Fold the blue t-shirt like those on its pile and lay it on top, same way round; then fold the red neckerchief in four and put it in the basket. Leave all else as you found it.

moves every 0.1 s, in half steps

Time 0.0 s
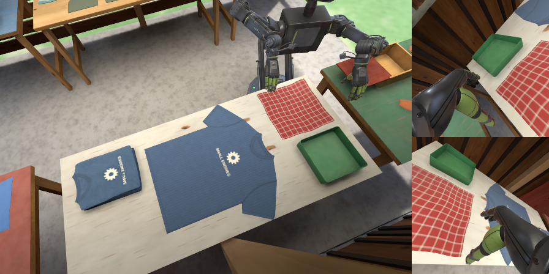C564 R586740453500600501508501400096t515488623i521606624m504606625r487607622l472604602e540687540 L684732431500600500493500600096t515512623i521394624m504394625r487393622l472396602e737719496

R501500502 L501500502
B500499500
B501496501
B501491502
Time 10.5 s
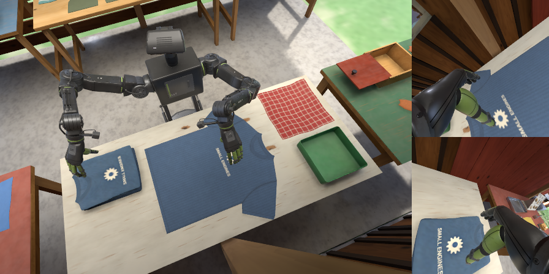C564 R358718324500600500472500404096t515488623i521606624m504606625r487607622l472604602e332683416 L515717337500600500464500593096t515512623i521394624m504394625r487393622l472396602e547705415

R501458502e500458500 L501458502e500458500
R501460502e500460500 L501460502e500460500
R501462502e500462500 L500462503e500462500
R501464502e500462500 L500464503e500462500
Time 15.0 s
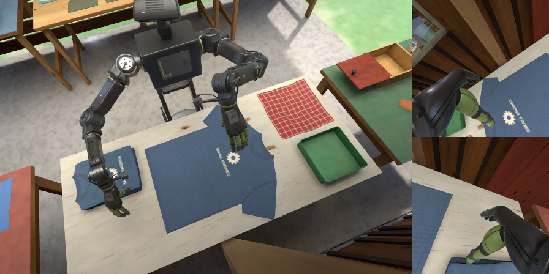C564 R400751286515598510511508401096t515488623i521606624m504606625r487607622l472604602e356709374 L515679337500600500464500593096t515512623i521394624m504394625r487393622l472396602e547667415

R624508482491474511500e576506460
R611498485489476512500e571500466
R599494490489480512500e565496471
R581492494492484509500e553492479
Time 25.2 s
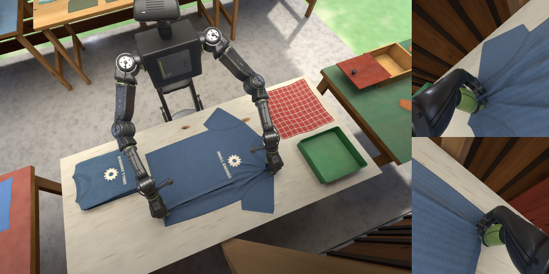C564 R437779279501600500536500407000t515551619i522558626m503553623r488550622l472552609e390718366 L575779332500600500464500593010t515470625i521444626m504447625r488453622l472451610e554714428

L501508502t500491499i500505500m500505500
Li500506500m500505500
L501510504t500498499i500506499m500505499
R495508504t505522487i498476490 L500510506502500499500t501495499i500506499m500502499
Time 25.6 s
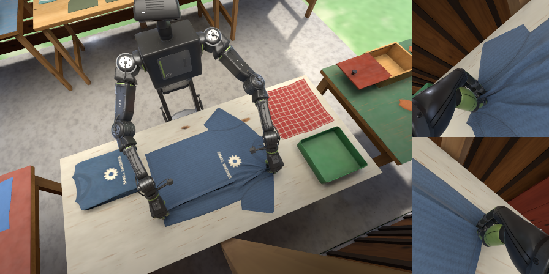C564 R437779279501600500536499407000t515551619i521558626m503552623r488550622l473552609e390718366 L576778332500600499464501593004t514468625i521448626m504450626r488453622l472451610e554714428

Rr500499500 Lt502480494i499509496m500505497
Rl500499500 Lt504466486i498516492m501509495
R498510504t504523486m502491496 Lt506456478i497520489m501512493
Li498520490
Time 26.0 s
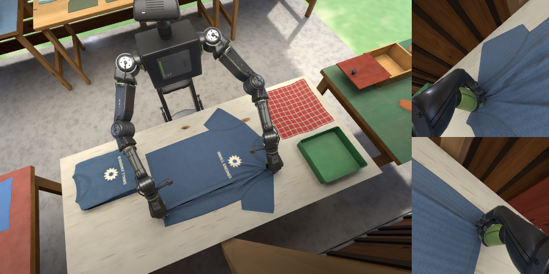C564 R437779279501600500536499407000t516550620i524558626m504552624r488549622l472551609e389718366 L575779332500600500464500593001t514466625i520451625m505450626r488453622l472451610e554714428

Rr500499500l500499500
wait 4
R500508503
hold
hold
R501510504t503524486
hold
hold
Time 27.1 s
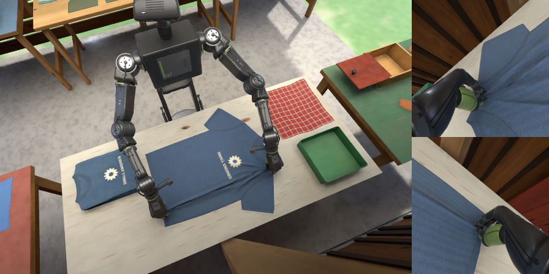C564 R437779279501600500536500407000t517550620i525557626m505552625r488548622l472550609e390718366 L576779332500600500464500593000t515465625i521449626m508449626r488453622l472451610e554714428

Ri495476489
R498508504m500490495
L500510503
R497510503
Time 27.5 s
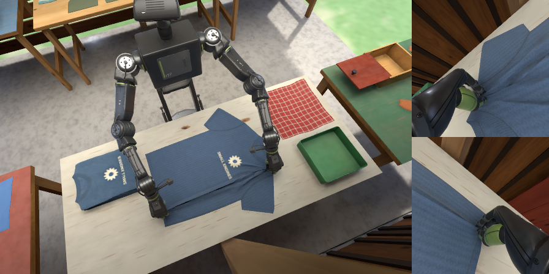C564 R437779279501600500536500407000t515550620i522558626m503552624r488548622l472550609e389718366 L576779332500600500464500593000t515465625i521449626m508449626r488453622l472451610e554714428

Ri497475489
hold
hold
Rt504524485r500499500l500499500 L500508503
hold
hold
R497508503 L500510503
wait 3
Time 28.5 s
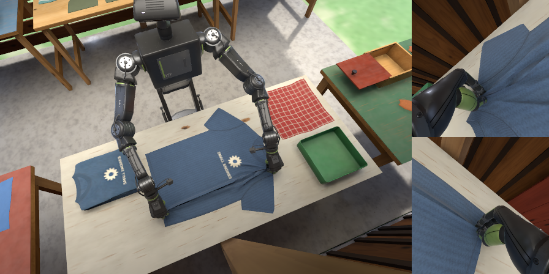C564 R437779279501600500536500407000t516550620i523558627m503551625r488547622l472549609e389718366 L576779332500600500464500593000t515465625i521449626m508449626r488453622l472451610e554714428

R498500501498500501500 L500500503500500500500
R498490501 L501490502497500500500
R498476501497500500500 L501476502496500498500
R500462500494500500500i496474488 L501464502496500498500
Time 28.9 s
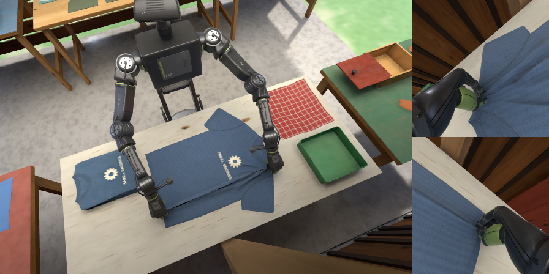C564 R437777279501600499536499407000t516550620i523558627m503551625r488547622l472549609e387718366 L576776332501600498464502593000t515464625i521449626m508449626r488453622l472451610e556713430

R500458500494500500500 L501460502496500498500
R499458498494500500500 L502460499494500500500
R502458499496500498500 L502460499493500498500
R500460500495500497500 L500460500493500498500
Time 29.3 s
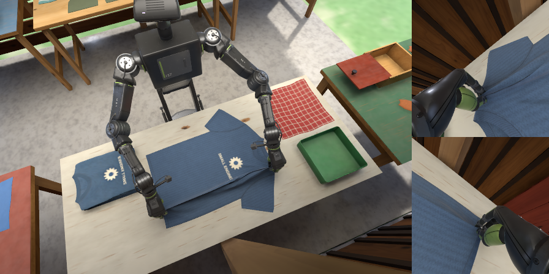C564 R437768278501600495536495407000t515550620i523558627m503551625r488547622l472549609e384716366 L576767331502600494464506593000t515464625i521449626m508449626r488453622l472451610e560710432

R500460500493500498500 L500460500495500497500
R500462500493500498500 L500462500495500497500
R502460499495500497500 L499462498494500500500
R500462500495500497500 L502462499494500500500
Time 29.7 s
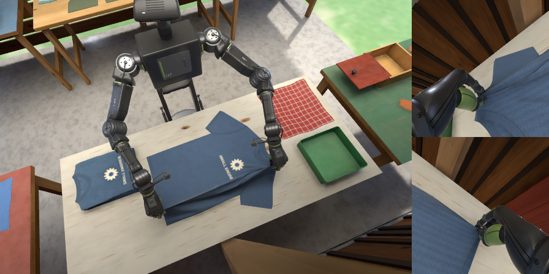C564 R438759278503599490535490407000t515550620i523558627m503551625r488547622l472549609e380714366 L576759331504599490464510593000t515464625i521449626m508449626r488453622l472451610e562708435

R500468500 L500468500494500500500
R498478501496500498500 L500478500496500498500
R500488500
L498498501
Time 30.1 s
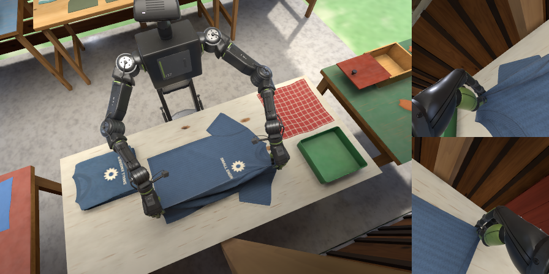C564 R438754277504599487535486407000t515550620i523558627m503551625r488547622l472549609e379713366 L577754330505599487465514593000t515464625i521449626m508449626r488453622l472451610e563707436

hold
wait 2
L500500503
hold
R500498503
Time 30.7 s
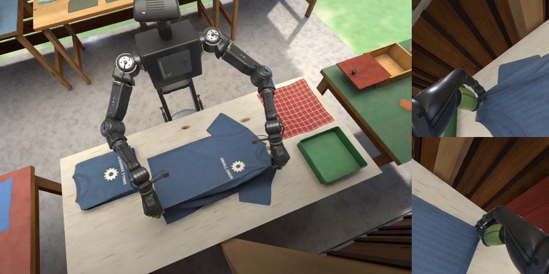C564 R438754277505599487535487407000t515550620i523558627m503551625r488547622l472549609e379713366 L577754330505599487465513593000t515464625i521449626m508449626r488453622l472451610e563707436

R500492503497500500500 L500492503499500498500
R498484501 L500484500496500498500
R498478501496500498500 L500476500496500498500
R500472500495500497500 L500472500496500498500
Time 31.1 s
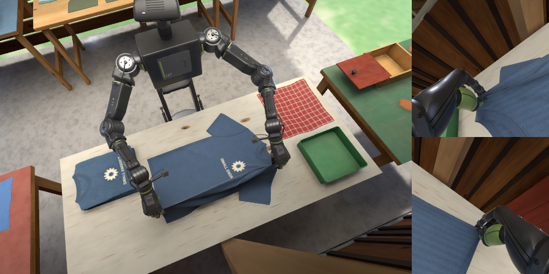C564 R438750277505599485535484408000t515550620i523558627m503551625r488547622l472549609e378712366 L577751330506599486465515592000t515464625i521449626m508449626r488453622l472451610e564706436

R500466500493500498500 L500466500493500498500e509486508
R500458497493500498500 L500458497490500498500e511482507
R500452497492500496500e489482496 L503452497490500498500
R502448496489500496500 L500448497490502495500
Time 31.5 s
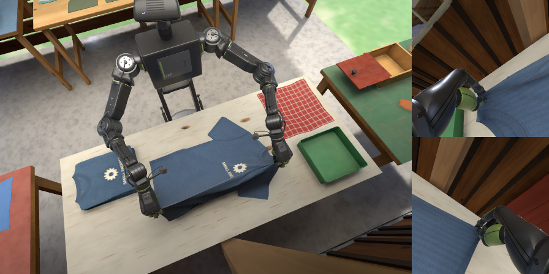C564 R438742276507598480535479409000t515550620i523558627m503551625r488547622l472549609e376710365 L577742329507598480465522591000t515464625i521449626m508449626r488453622l472451610e566703438

R502442496488500495500 L502440496488500495500
R502436496488500495500 L503436495488500495500
R503432495488500495500 L502434493489500496500
R505434493488498495500 L502432493488500495500
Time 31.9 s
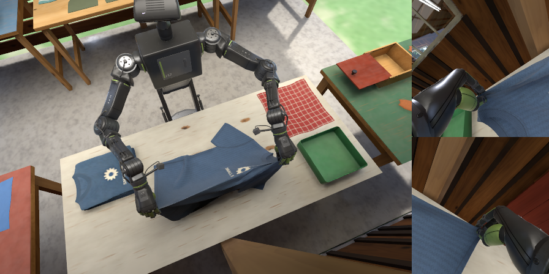C564 R439728274511595471534469411000t515550620i523558627m503551625r488547622l472549609e374707365 L578728327511595471466531589000t515464625i521448626m508449626r488453622l472451610e568699439

R502436493488498495500 L502434493488500495500
R502432493488500495500 L504434492486500496500
R502434493486500496500t504525485 L504434492486500496500
R504434492486500496500 L504434492488500495500e502478499
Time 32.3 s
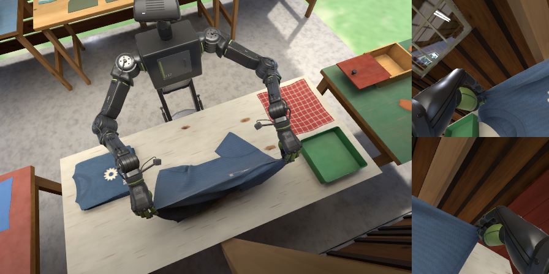C564 R440713272514591462533460415000t515550620i523558627m503551625r488547622l472549609e374703363 L579713325514591462467540585000t515464625i521448626m508449626r488453622l472451610e568696439

R505436490488500495500 L504434492488500495500e500478494
R505434488486500493500 L504436489485500494500e500478494
R505436488485500494500 L505436488485500494500e498482491
R505436488486500496500 L505434488488500495500
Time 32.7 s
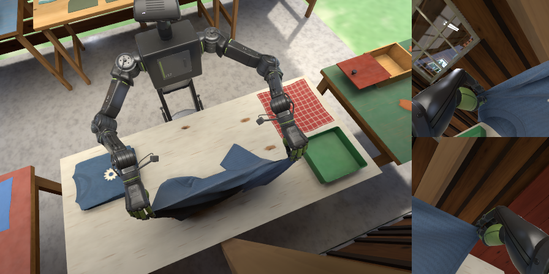C564 R441699268518587453532450419000t515550620i523558627m503551625r488547622l472549609e376699362 L580699322518586453469550581000t515464625i521448626m508448626r488453622l472451610e568691438

R505436488488500495500 L504436486488500495500
R504436486486500493500 L504436486485500494500
R504436486485500494500e512474492 L504436486485500494500
R505436488486500496500 L505434488485500494500
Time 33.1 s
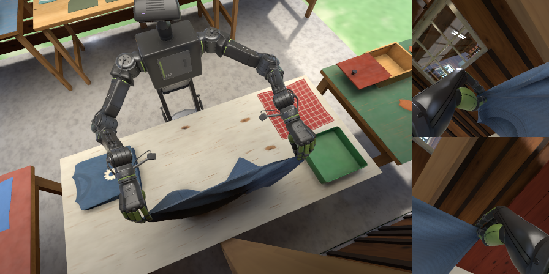C564 R443685265521581445530441425000t515550620i523558627m503551625r488547622l472549609e379694360 L581684318521581445471559575000t515464625i521448626m508448626r488453622l472451610e567688435

R505434488485500494500 L505434488485500494500
R504436489485500494500 L505436488485500494500
R504436489485500494500 L504436489486500493500
R505438490486500493500 L504438489486500493500
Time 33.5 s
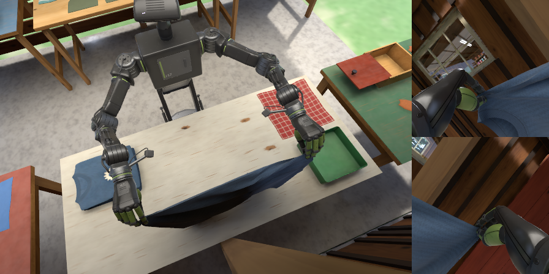C564 R444670261524574437527432432000t515550620i523558627m503551625r488547622l472549609e383689359 L583670314524573437474568569000t515464625i521448626m508448626r488453622l472451610e565683431

R504442492486500493500 L504442492486500496500
R504448492488500495500 L504448492486500496500
R504454492489500496500 L502454493488500495500
R502460493489500496500 L503458495490500495500e492478491
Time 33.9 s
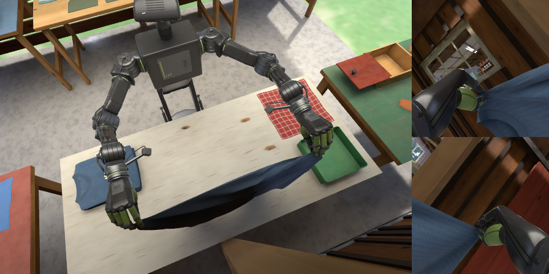C564 R446658258527567431525426438000t515550620i523558627m503551625r488547622l472549609e386684358 L584658311527566430477575562000t515464625i521448626m508448626r488453622l472451610e563680429

R502466496490500498500 L502466496492500496500
R500472497493502498500 L500472497493500498500
R499480498495502497500 L500480497494500500500
R500484500 L500484500496500498500
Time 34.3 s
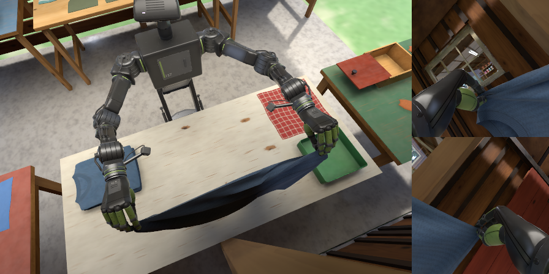C564 R446652257528562427523422442000t515550620i523558627m503551625r488547622l472549609e388682358 L584652310528562427478578558000t515463625i521448626m508448627r488453622l472451610e561677427

L500490503
R500496503 L500496503
hold
hold
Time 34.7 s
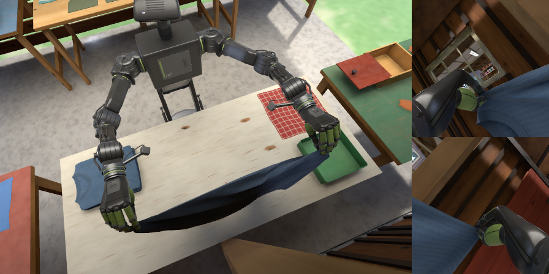C564 R446650257528562427522421442000t515550620i523558627m503551625r488547622l472549609e389681358 L584650310528561426479579558000t515463625i521448626m508448627r488453622l472451610e561676427

hold
hold
hold
L498502504
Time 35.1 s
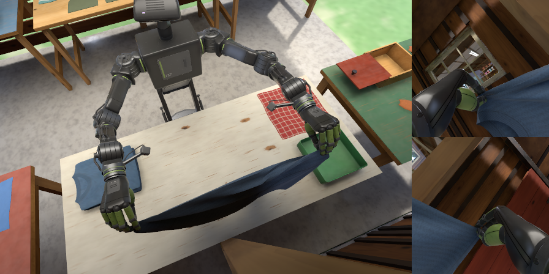C564 R446650257528562427522421442000t515550620i523558627m503551625r488547622l472549609e389681358 L584650310528562426479579558000t515463625i521448626m508448627r488453622l472451610e561676427

hold
L498500504
hold
hold
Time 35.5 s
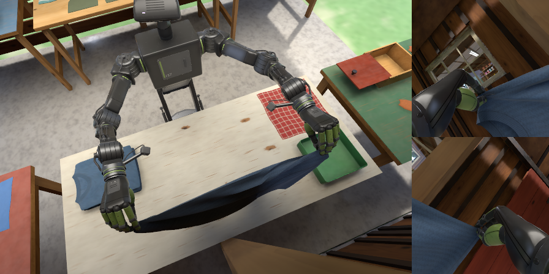C564 R446650257528562427522421442000t515550620i523558627m503551625r488547622l472549609e389681358 L584651310528562426479579558000t515463625i521448626m508448627r488453622l472451610e561676427

hold
R498500504
R493502511 L496502511
R489506517 L494504521501500502500
R482508525501498502500 L493508529
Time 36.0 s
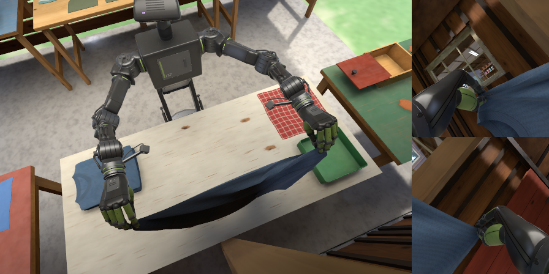C564 R445651259528562427523422442000t515550620i523558627m503551625r488547622l472549609e387683358 L583651312528562427478578558000t515463625i521448626m508448627r488453622l472451610e563677429

R480510532503498500500 L491510536501500502500
R478516539503500500500e455516509 L488516542504500502500
R478520542504500502500e455520512 L483520545505500503500
R479528546507500502500e455524515 L482530550505500503500
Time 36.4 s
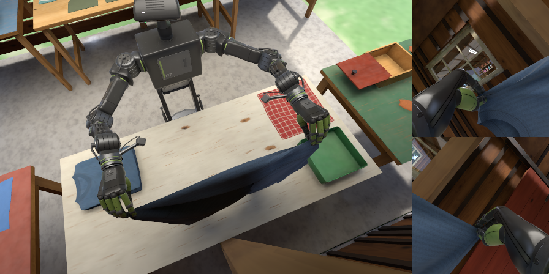C564 R440655267527564428524423440000t515550620i523558627m503551625r488547622l472549609e378687360 L581655321527565429477576560000t515463625i521448626m508448627r488453622l472451610e568681436

R480538551507500502500 L481538552507500502500
R479546552507500502500 L481548552508500504500
R478554555508500504500 L480554554508500504500
R478560555508500504500 L478560555508500504500e521520553
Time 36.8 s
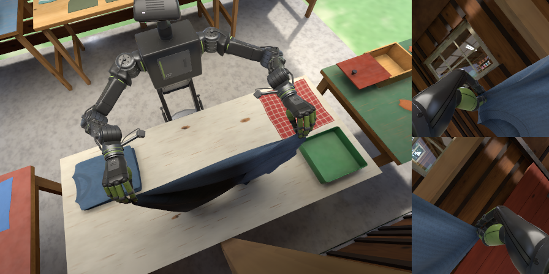C564 R436666279526569432525427436000t515550620i523558627m503551625r488547622l472549609e367693364 L576666333526569432475573564000t515464625i521448626m508448626r488453622l472451610e573687446

R479562552508498504500 L479562552508500504500
R480562551508498504500 L480564551508500504500
R480562551508500504500 L480564551508500504500
R480562551508500504500 L480560554507502502500
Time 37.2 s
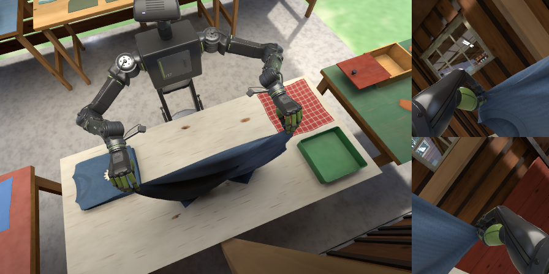C564 R431680290524573436527432432000t515550620i523558627m503551625r488547622l472549609e357699371 L572680344524573436473568568000t515464625i521448626m508448626r488453622l472451610e576691457

R480560554507500502500 L480558554507502502500
R480558554507500502500 L480558554508500504500
R479558552508500504500e451496538 L479558552508500504500
R479558552508500504500e454494539 L479558552508500504500
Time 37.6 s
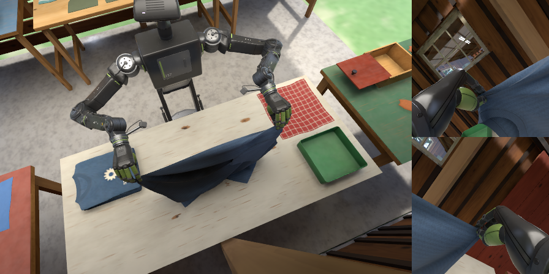C564 R427693301523577440528436429000t515550620i523558627m503551625r488547622l472549609e346701379 L568693355523577440472564572000t515464625i521448626m508448626r488453622l472451610e578694469

R480558554508500504500 L480558554508500504500
R480560554510500502500 L480558554510500502500
R480558551508500504500 L480558554508500504500
R480558551508500504500 L480558554508500504500
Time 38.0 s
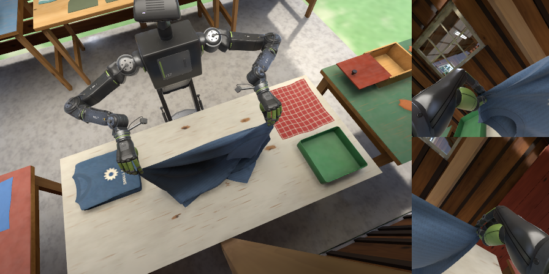C564 R422706313521581445529441425000t515550620i523558627m503551625r488547622l472549609e337700388 L563706367521581445470559575000t515464625i521448626m508448626r488453622l472451610e578694480

R480558554508498504500 L480558554508500504500
R480558554507498502500 L479558552508500504500
R479560552507500502500 L479560552508502504500
R480560551508500504500 L480560551507502502500
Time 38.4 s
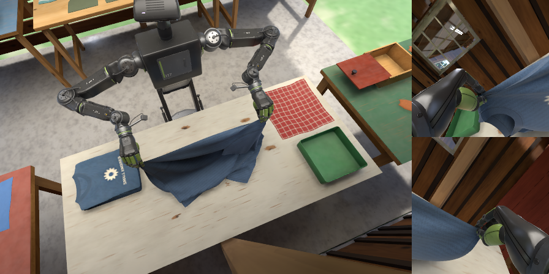C564 R418719324520584449530445422000t515550620i523558627m503551625r488547622l472549609e330695397 L559719379519584449470554579000t515464625i521448626m508448626r488453622l472451610e577692490

R481560552508500504500 L480560554507500502500
R481560552508500504500 L480558554508500504500
R480560551508500504500 L480558551508500504500
R480560551507500502500 L480560551508500504500
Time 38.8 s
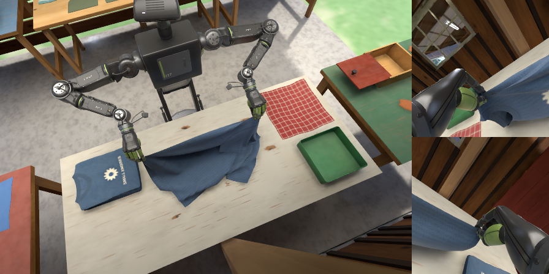C564 R413732336518587454531451419000t515550620i523558627m503551625r488547622l472549609e326688403 L554732390517587454468549581000t515464625i521449626m508448626r488453622l472451610e576689498

R480560551508500504500 L480560551507500502500
R480560551508500504500 L480560554507500502500
R480560551508500504500 L480560554510500502500
R479560552508500504500 L483560551510500502500
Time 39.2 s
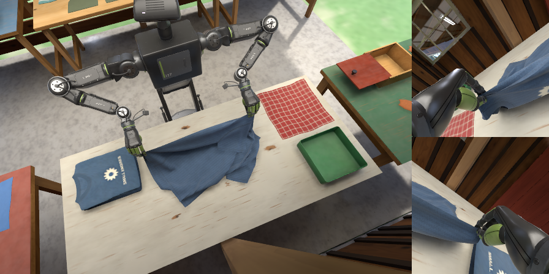C564 R409745347516590459532456416000t515550620i523558627m503551625r488547622l472549609e325683405 L550745402516590459468544584000t515464625i521449626m508448626r488453622l472451610e575686502

R479560552508500504500 L482562550508502504500
R480560551507500502500 L482562550508500504500
R480562551507500502500 L480562554508500504500
R479562552508500504500 L477560556507500502500
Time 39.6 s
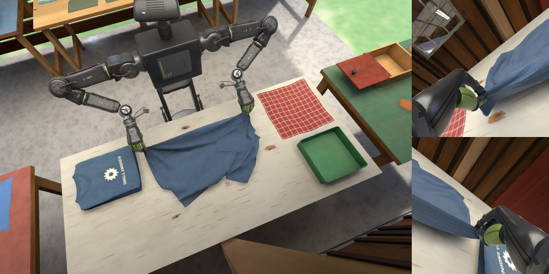C564 R404758359514592464533461414000t515550620i523558627m503551625r488547622l472549609e324683406 L545758413513592464467539586000t515463625i521448626m508448626r488453622l472451610e575686503

R480558551508500504500 L478556555507500502500
R480554548505500503500 L480552551508500504500
R480550548505500503500 L482550550507500502500
R482544544505500503500 L482544544505500503500
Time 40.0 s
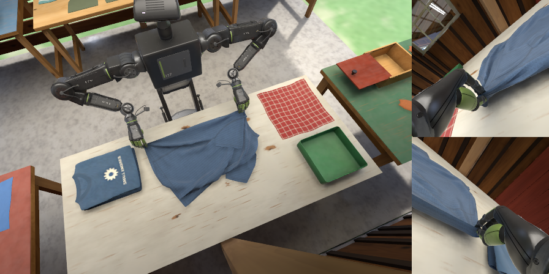C564 R400769370512594468534466412000t515550620i523558627m503551625r488547622l472549609e324686406 L541769424512594468466534588000t515463625i521449626m508448626r488453622l472451610e574688503

R484538540505500503500 L484536540505500503500
R486530536504500502500 L488530536
R489526530 L489526530503500500500
R492520522503500500500 L491520523503500500500
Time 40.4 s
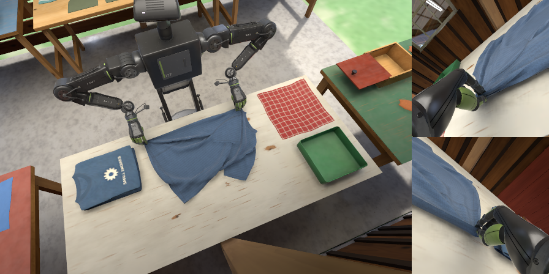C564 R397775377511595470534468412000t515550620i523558627m503551625r488547622l472549609e324689407 L538775432511595470466532588000t515463625i521449626m508448626r488453622l472451610e574691503

R493514516 L493514516
R496508508 L496508508
L500504503
hold
hold
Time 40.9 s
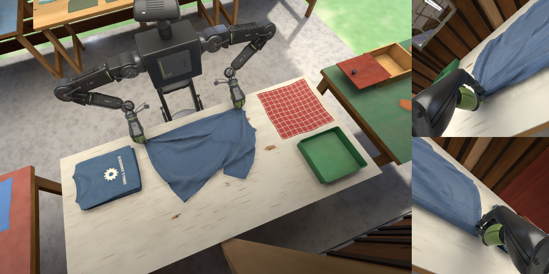C564 R397777379511595471534469411000t515550620i523558627m503551625r488547622l472549609e324690407 L537776433511595471466531589000t515463625i521449626m508448626r488453622l472451610e574692504

hold
hold
R499502498 L502502499
R500504497 L502502496
R500504497
L502502499
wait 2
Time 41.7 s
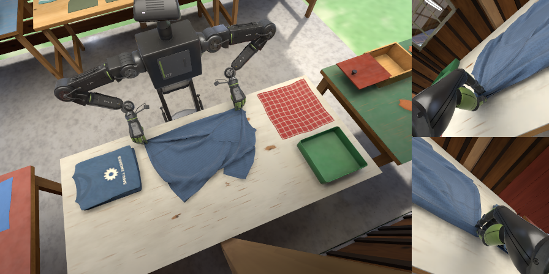C564 R397777379511595471534469411000t515550620i523558627m503551625r488547622l472549609e324690407 L538776433511595471466531589000t515463625i521449626m508448626r488453622l472451610e574692503

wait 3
Rt504521488i497477490m502493496r500502500l500502500 Lt504464482i498517492m496512494r500498500l500498500
Rt501502498i498492496m501505500r500508500l497510502 Lt502483492i499504497m496498499r500492500l498490501
Rt500476504i499512499m500518501r499527502l499525501 Lt500509499i500482501m497482499r499477501l498478501
Rt500465505i500519499m501524501r499527500l500527500 Lt500522500i500477499m501476499r499471499l499474500
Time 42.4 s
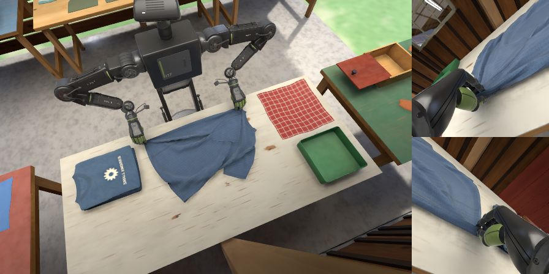C564 R397777379511595471534469411000t516548620i522561626m503557625r487557623l470559611e324690407 L538776433511595471466531589003t515461623i521444626m503443626r487444622l470441611e574692504

Rt499462504i499519499m502522500r500519500 Lt500527501i499478499m501478499r500477500l501482499
Rt500481501i499515499m501513500r501509498l502510498 Lt500517501i499486499r501489499l501490499
Rt500495500i500509498m500504500r501504499 Lt500505500i499495500m500496500l502495499
Ri500505499m500501500
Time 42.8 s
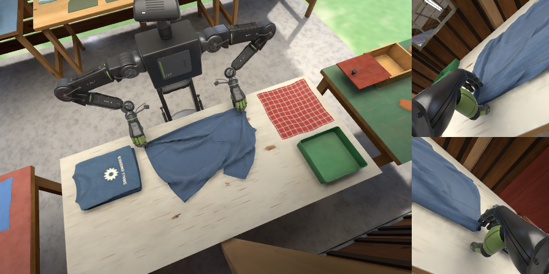C564 R397777379511595471534469411051t515514624i521582625m504579625r488577622l472580609e324690407 L538776433511595471466531589049t515485624i521422625m504422625r487422622l471422610e574692504

Ri500502499
Ri500496501
Ri500494501m500499500
hold
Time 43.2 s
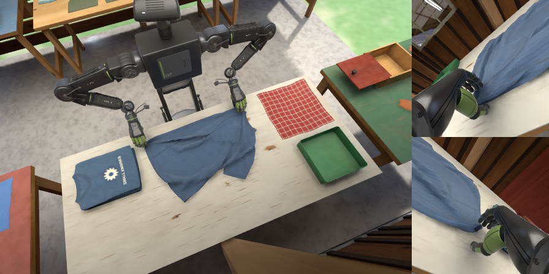C564 R397777379511595471534469411049t515516625i521581625m504578625r488578621l472580609e324690407 L538776433511595471466531589047t515484624i521422626m504422626r488422622l472420609e574692504

hold
hold
hold
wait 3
R496498498501500502500 L503500500503500500500
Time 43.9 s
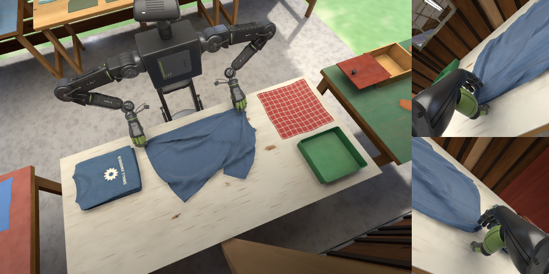C564 R396777379511595471534469411047t515516625i521578625m504578625r488578621l472580609e324690407 L538776433511595471466531589047t515484624i521422626m504422626r488422622l472420609e574692504

R490492495504500502500 L510494502504500502500
R485484489508500504500 L520486502508500504500
R477478482512500505500 L530480501514500504500
R472470474515500506500 L538474499518500506500
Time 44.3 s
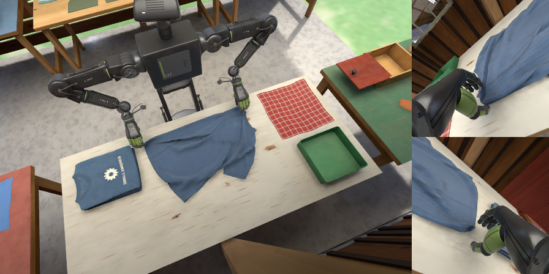C564 R392773376508597478535477409047t515516625i521578625m504577625r488578621l472580609e324681406 L543773434509597479465523591047t515484624i521422626m504422626r488422622l472420609e574684505

R466464463519500507500 L551468496519500507500e485430526
R462462451521500509500 L561462488519500507500e482432528
R465462443519500507500 L566462479519500507500e484446516
R477460438518502506500 L561462470519500507500e492458499
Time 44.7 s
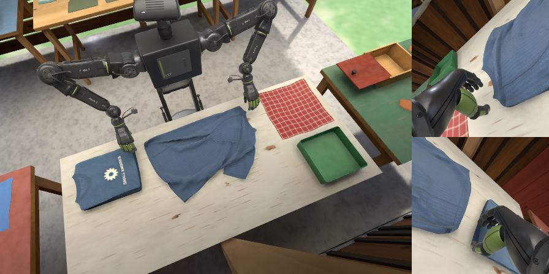C564 R384764366502600492536492407047t515516625i521578625m504577625r488578621l472580609e327662407 L556765431503600494465507593047t515484624i521422626m504422626r488422622l472420609e571670509

R492460441518502506500 L546460461516498507500
R508460444515500506500 L532460454514498507500
R517460446511500504500 L524460448511500504500
R522460445508500504500 L522460445508500504500
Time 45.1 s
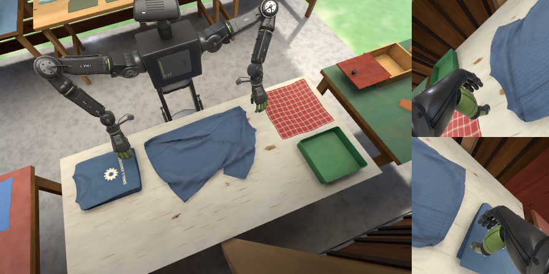C564 R386755354498600503536503407047t515516625i521578625m504577625r488578621l472580609e335649401 L562755421499600504465496593047t515484624i521422626m504422626r488422622l472420609e572667506

R524460445508500504500 L519460442508500504500
R526458444507500502500 L519460439508500504500
R526458444507500502500 L519460442507498502500
R524466454507500502500 L516466450505500503500
